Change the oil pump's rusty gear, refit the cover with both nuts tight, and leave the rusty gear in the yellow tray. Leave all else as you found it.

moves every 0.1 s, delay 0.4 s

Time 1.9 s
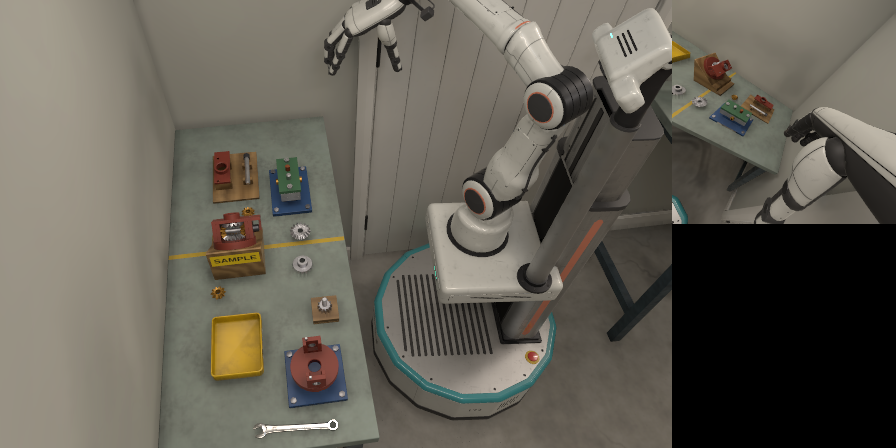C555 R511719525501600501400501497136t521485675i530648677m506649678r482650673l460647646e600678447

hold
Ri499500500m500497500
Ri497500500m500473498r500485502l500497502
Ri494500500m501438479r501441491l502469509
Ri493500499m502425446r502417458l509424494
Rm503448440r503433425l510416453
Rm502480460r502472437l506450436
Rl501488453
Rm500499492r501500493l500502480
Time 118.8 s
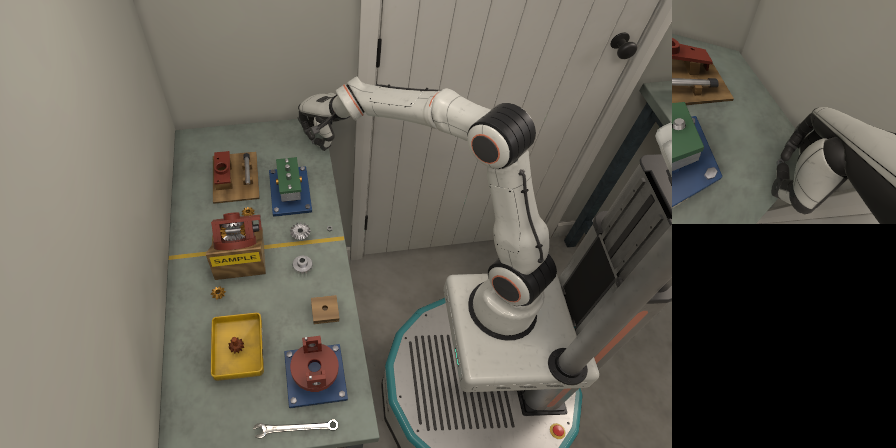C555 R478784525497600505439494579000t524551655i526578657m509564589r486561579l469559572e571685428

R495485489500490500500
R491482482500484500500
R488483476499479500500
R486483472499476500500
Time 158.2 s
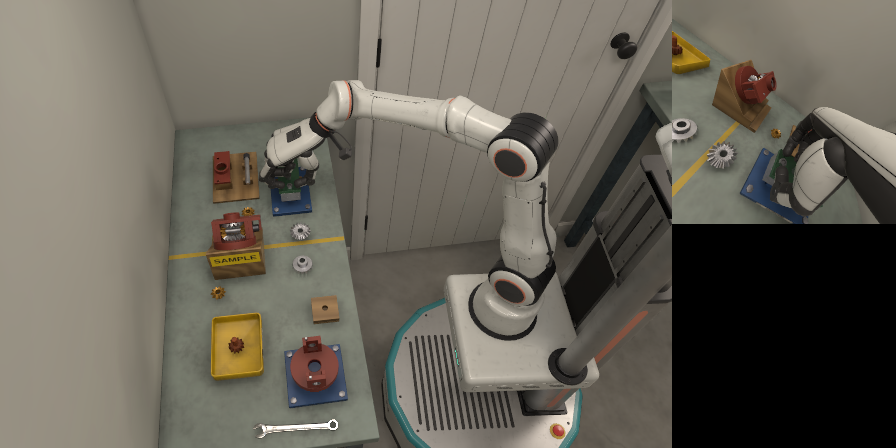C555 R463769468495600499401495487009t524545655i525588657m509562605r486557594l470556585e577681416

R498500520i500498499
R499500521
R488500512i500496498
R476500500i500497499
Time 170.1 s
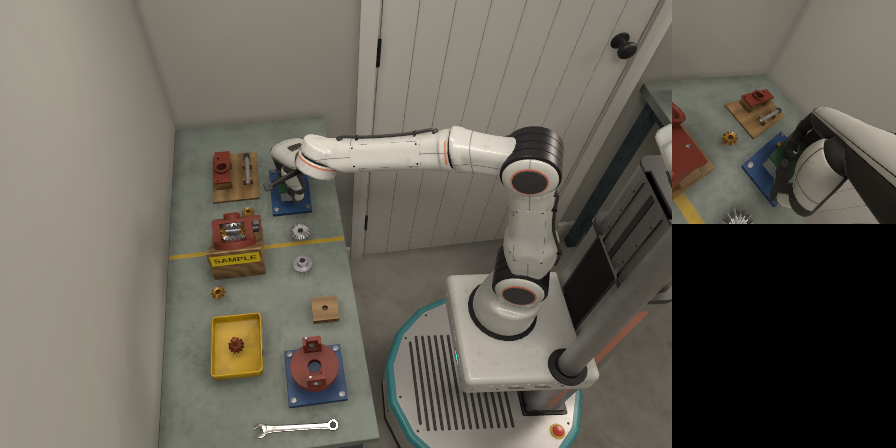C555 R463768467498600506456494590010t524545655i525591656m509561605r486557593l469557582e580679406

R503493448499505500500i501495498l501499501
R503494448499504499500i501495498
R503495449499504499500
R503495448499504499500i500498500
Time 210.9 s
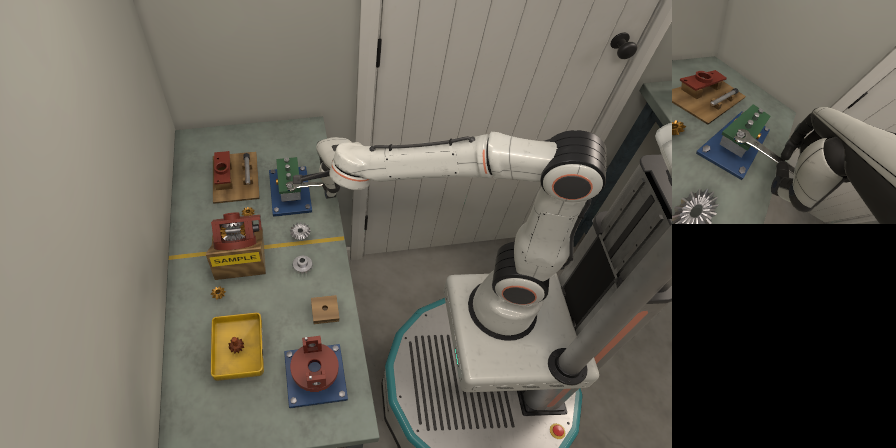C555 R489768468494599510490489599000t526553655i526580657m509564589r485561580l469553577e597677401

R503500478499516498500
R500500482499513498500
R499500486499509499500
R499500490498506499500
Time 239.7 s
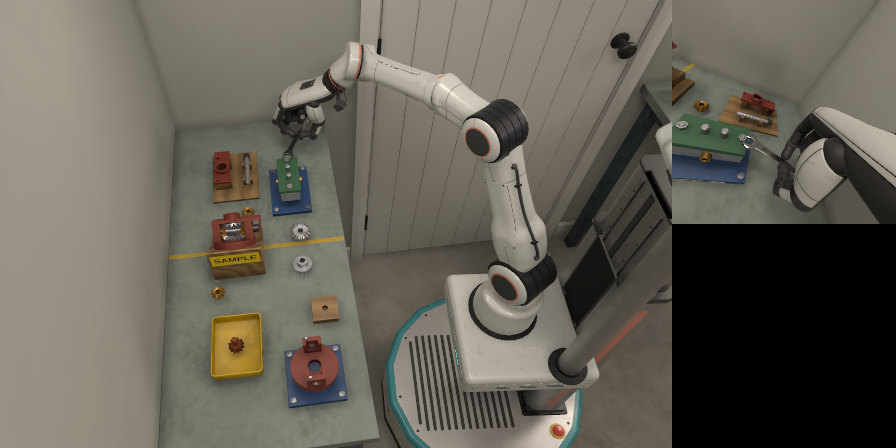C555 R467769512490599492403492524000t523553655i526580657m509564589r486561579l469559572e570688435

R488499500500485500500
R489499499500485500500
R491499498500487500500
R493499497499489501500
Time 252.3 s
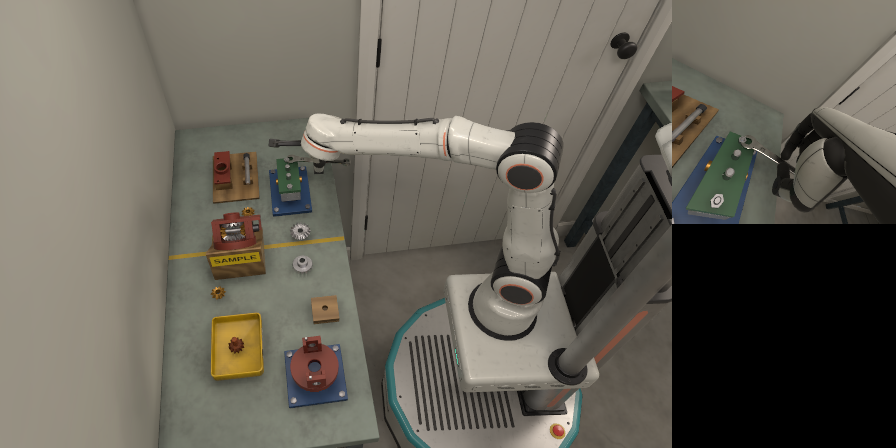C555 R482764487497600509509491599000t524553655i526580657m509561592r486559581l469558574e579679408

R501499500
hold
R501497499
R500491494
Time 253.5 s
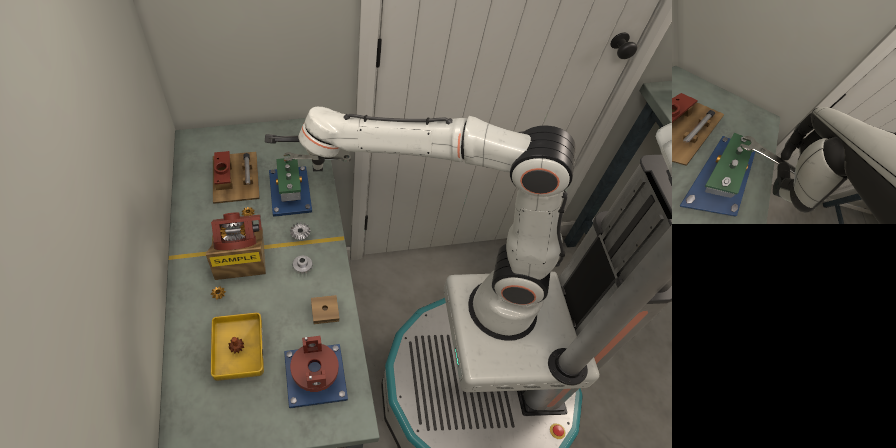C555 R481751473496599509508491599000t523553655i526580658m509564589r486561579l469559573e585678404

R496482450
R496482451498498499500
R496483451
R496484451498498499500
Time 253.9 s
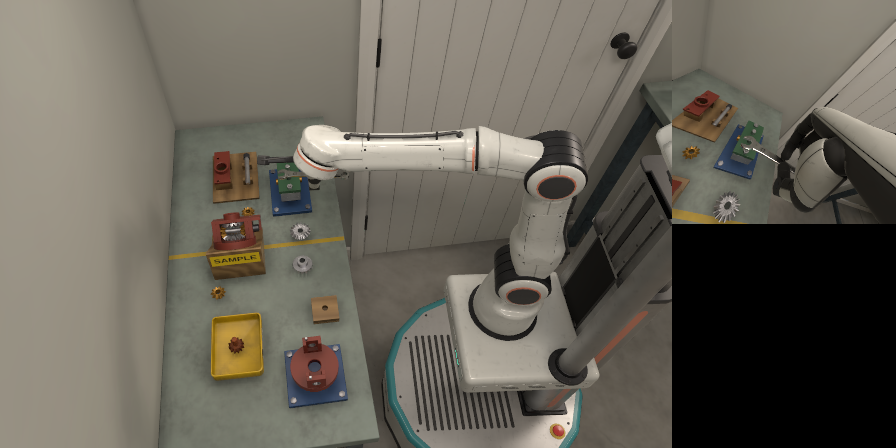C555 R479743451497600509506491599000t523553655i526580657m509564589r486561579l468559572e588677401

R495486450498498499500
R495490450498498499500
R495495449498498499500
R496498448
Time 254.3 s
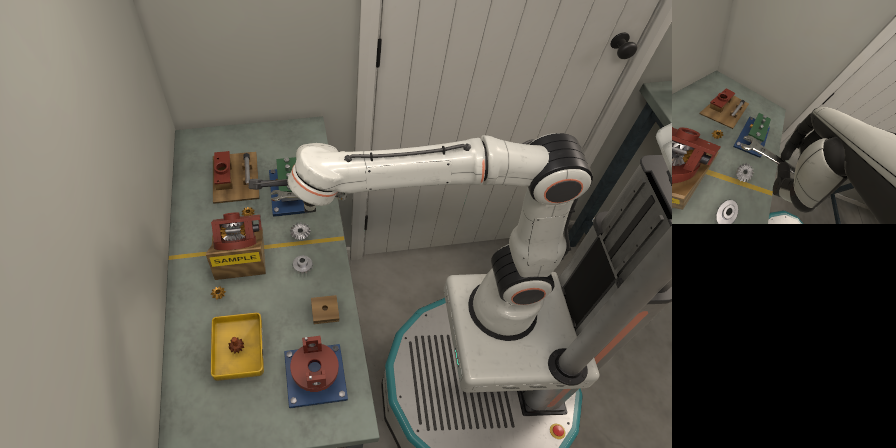C555 R477735430497600508503492600000t523553655i526580657m509564589r486561579l468559572e586678399

R495500448498498499500
R495500448498498499500
R495500448498498499500
R496500448498498499500
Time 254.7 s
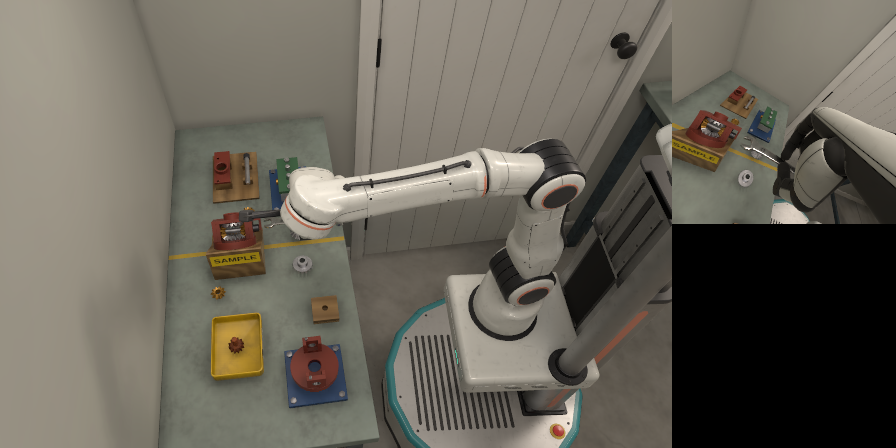C555 R475732408497600507501493600000t523553655i526580657m509564589r486561579l468559572e581678396

R495500448
R495500448498498500500
R495501448
R496501450498498499500
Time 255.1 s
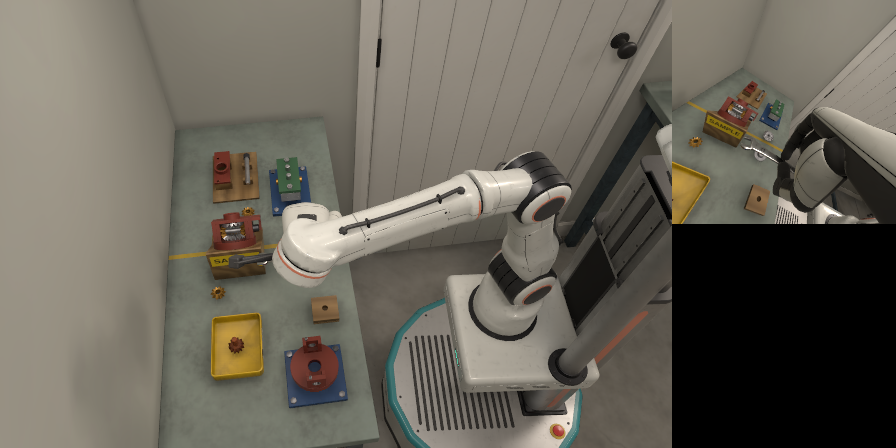C555 R473732385498600506498494600000t523553655i526580657m509564589r486561579l468559572e573681389

R495503449498498499500
R495511451
R496522455499498500500
R497534463
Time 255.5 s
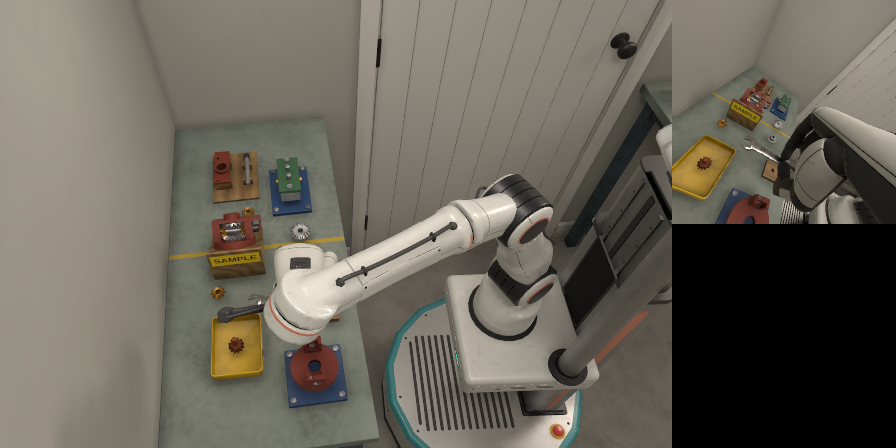C555 R471732362498600505496495600000t523553655i526580657m509564589r486561579l468559572e564686379

R498540472498499500500
R498543476498499500500
R498545476
R498546476499499500500
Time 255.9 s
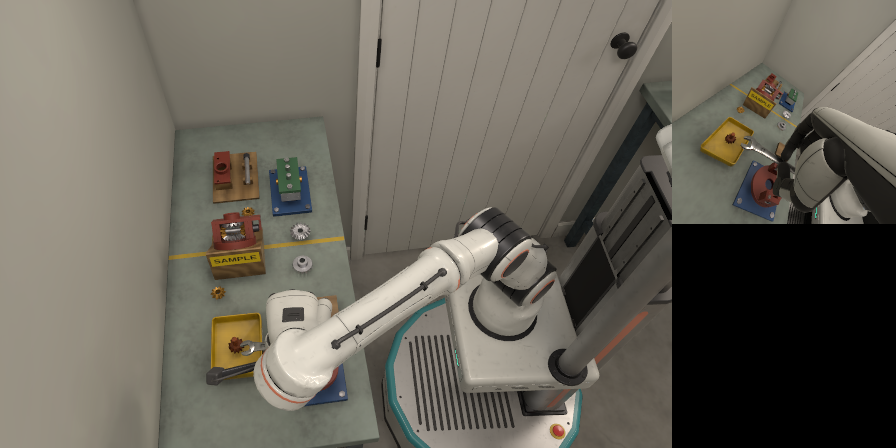C555 R469739341499600505493495600000t523553655i526580657m509564589r486561579l468559572e557694368

R498546477
R498545478
R499543480499499501500
R500536486
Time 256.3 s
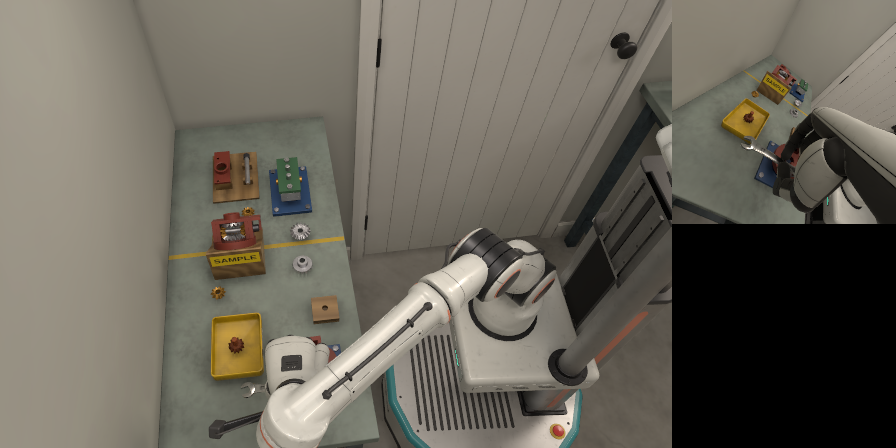C555 R468758330499600504492496600000t523553655i526580657m509564589r486561579l468559572e554699362

R500527493
R499520499
R500515501
R501508501499500500500
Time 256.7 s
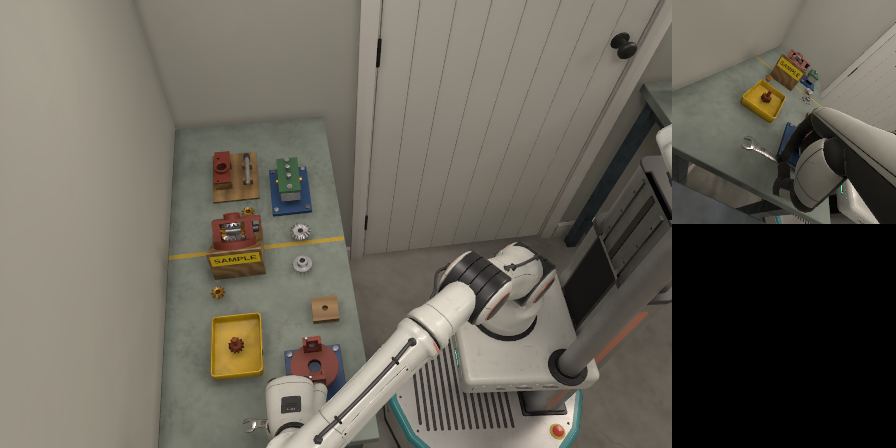C555 R467778320500600504491496600000t523553655i526580657m509564589r486561579l468559572e550705355

hold
Rt500504498i501495497m500500502r500500501l501500501
Rm500499503r500499503l501499502
hold
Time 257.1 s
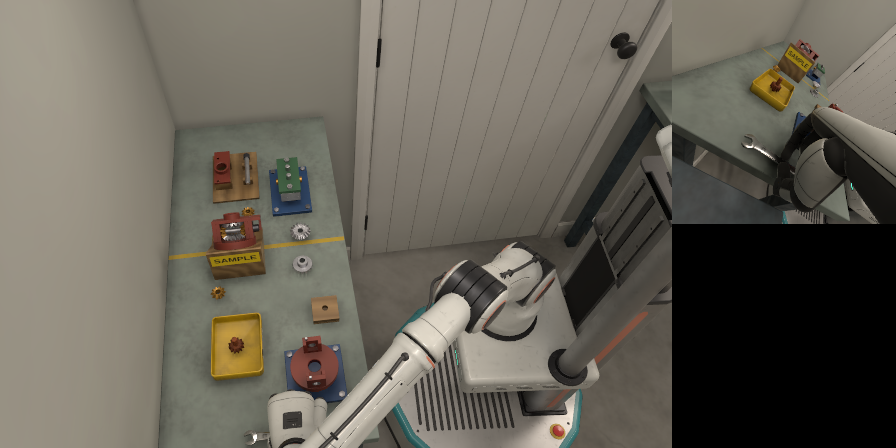C555 R467786319499600503491496600000t523553655i526580657m509564589r486561579l468559572e550706355

Rm500500503r500499503l501499503
R501499502
R501499503
hold
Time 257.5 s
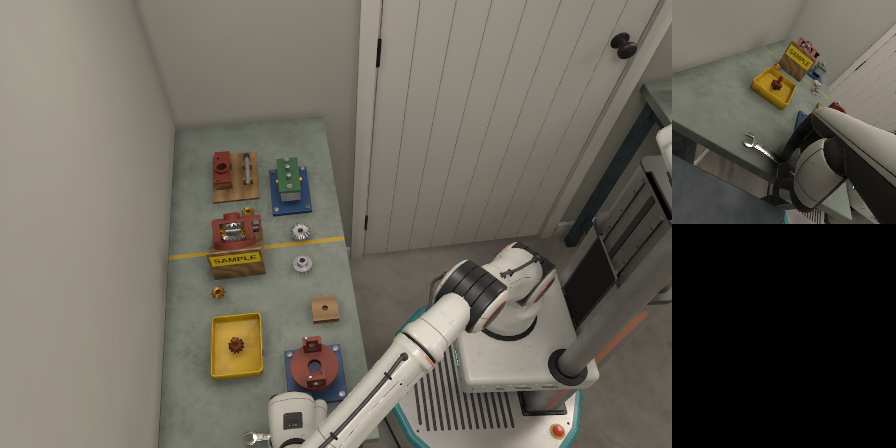C555 R467787319499600503491497600000t523552655i526580657m509563591r486560581l469558573e550706355

hold
hold
Rt500502499i501497499
Rt500499500i500499500
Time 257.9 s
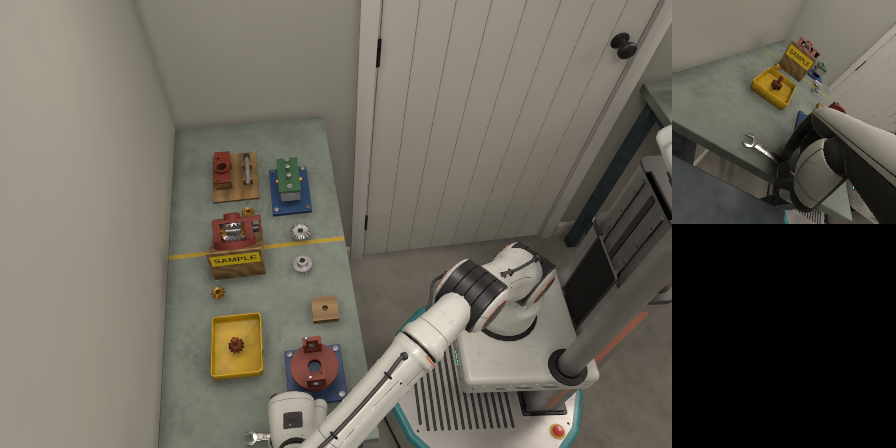C555 R467787319499600503491497600000t523552655i526580657m509563593r486560583l469558576e550706355

Ri500501500
Rt500498500i500502500
Rt500498500i499503500
R501498501t500495500i499506500m500500503r500499502l500499502
R501491501t501492500i499509500m500501505r500497504
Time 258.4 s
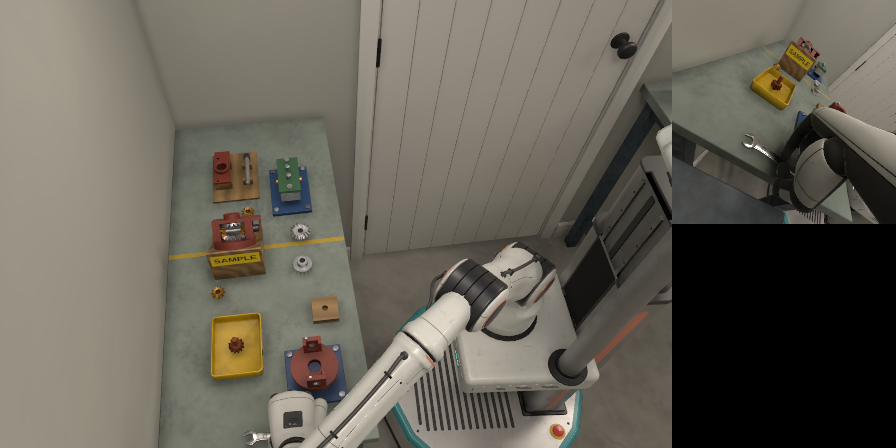C555 R467787319499600503491497600000t523551655i526580657m509563593r486560583l469558576e550706355

R500481501m500502505r500497505l500499502
R500470501t501497499m500500503r500498505l501500502
R501462501500499500500m500500503l501500502
R504456502500496500500m500500503r500500503l501500502
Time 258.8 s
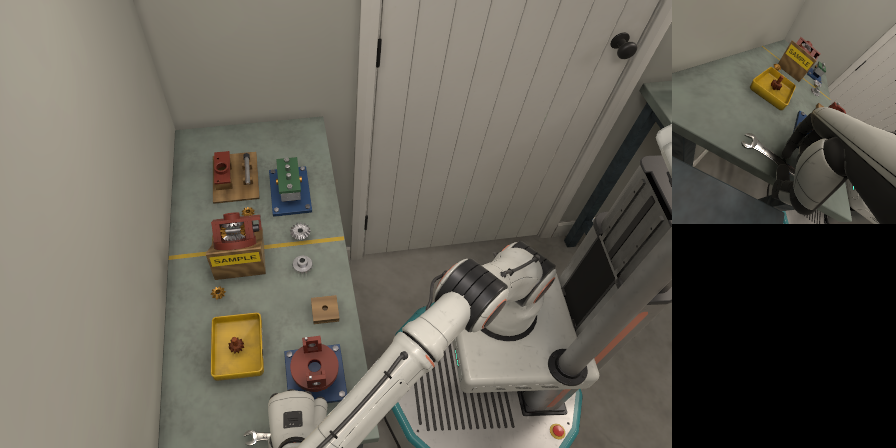C555 R467785319499600503491497600008t523546655i525587657m509563596r486558586l469557577e550706355

R507455504500493500500i500500499m500500503r500500503l500500502
R510460506500488500500r500501502l500500502
R513468508500484500500m500499502r500501502l500500502
R515472508500482500500l500500502
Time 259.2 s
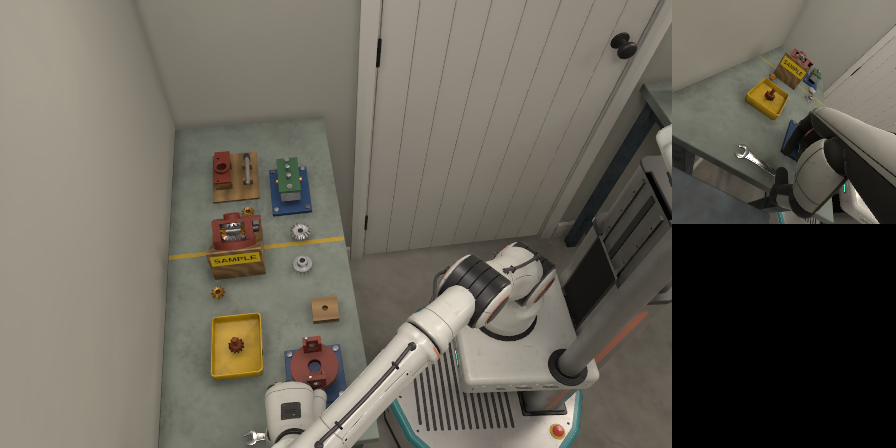C555 R467770319499600503489497599013t524543654i525591657m509564601r486556591l470556580e552703357

R515473508500482500500m500499502l500500502
R514476508500482500500l501499502
R513478508500484500500m500499502
R510482506500488501500
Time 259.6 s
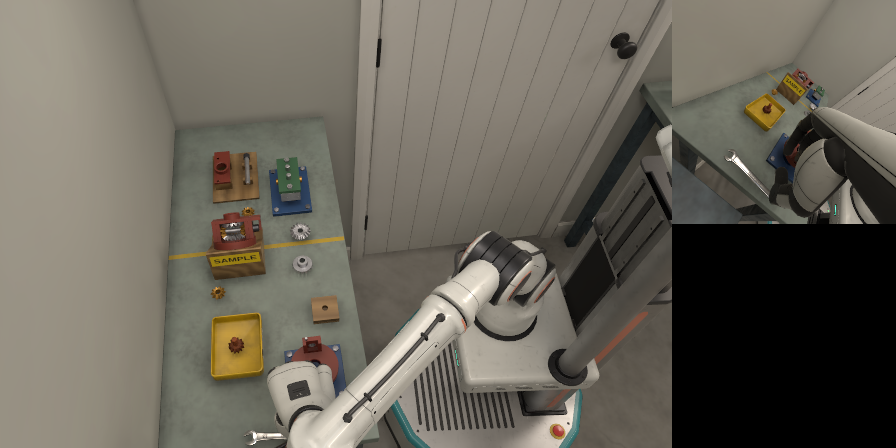C555 R472755322499600502467498594013t524543654i525591656m509563603r486557594l469556583e562693364

R507487504500492501500
R504494503500496500500
hold
R500499501500500500500
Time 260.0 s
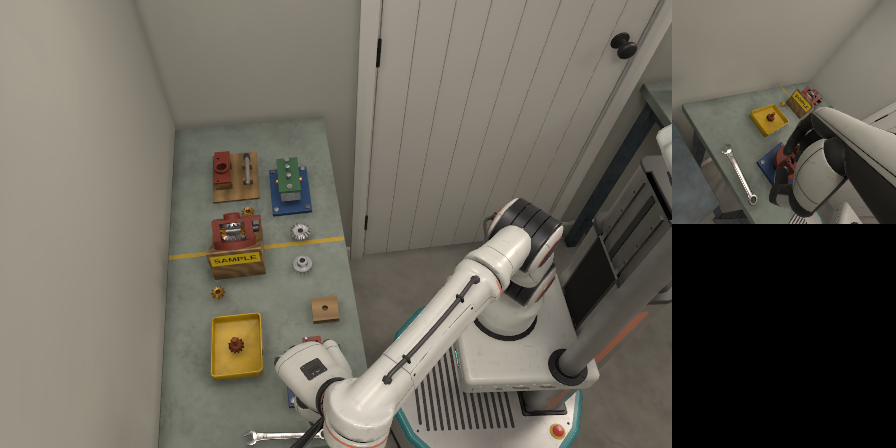C555 R477746325498600502446497584012t524543654i525591656m509562605r486557594l470556584e572685374

hold
R501499501
hold
hold
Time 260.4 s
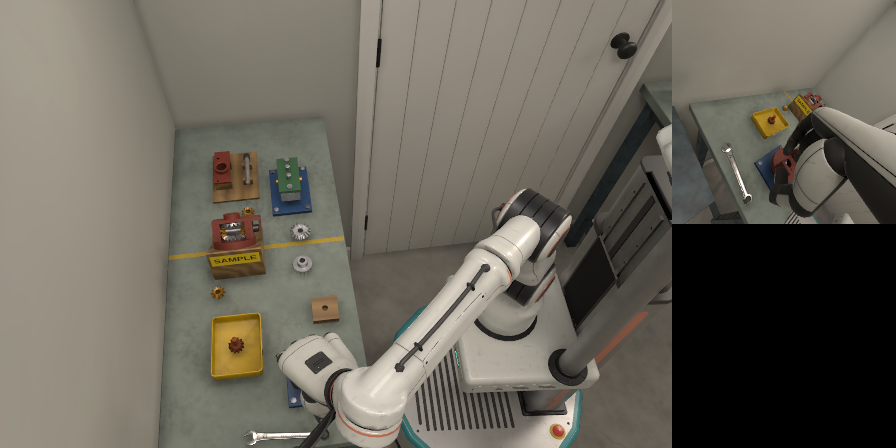C555 R478744325498600502442497582012t524543654i525591656m509562605r486557594l470556584e574684375

hold
hold
hold
hold
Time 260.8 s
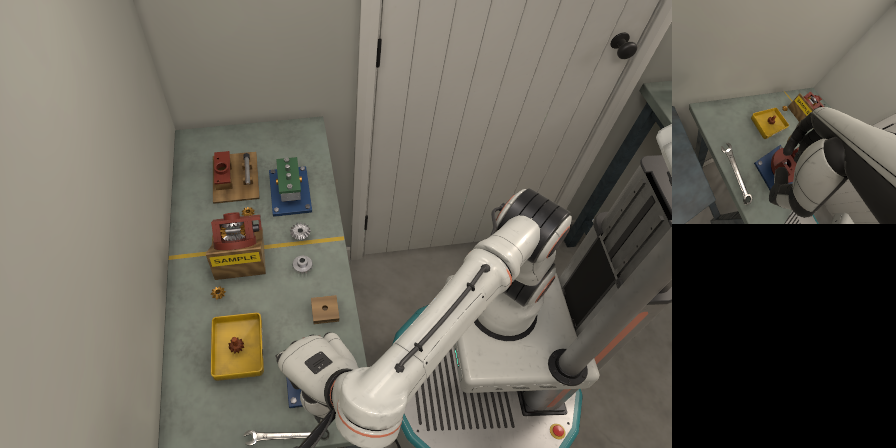C555 R478744325498600502442497582012t524543654i525591656m509562605r486557594l470556584e574684375

hold
hold
hold
hold
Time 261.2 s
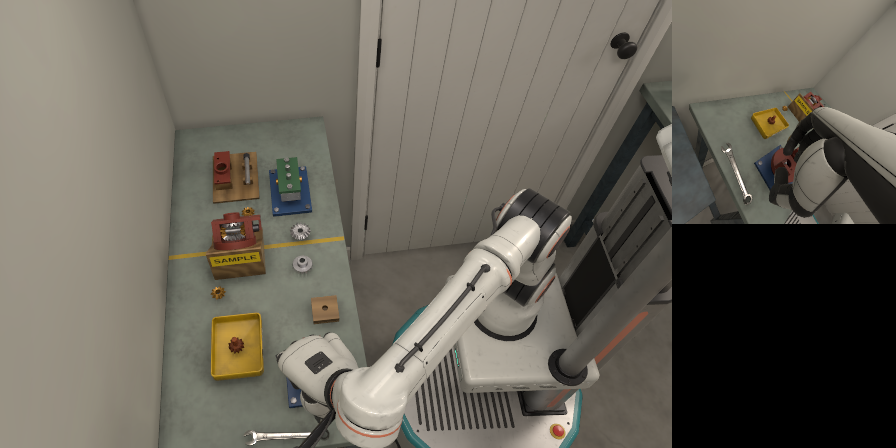C555 R478744325498600502442497582012t524543654i525591656m509562605r486557594l470556584e574684375

done
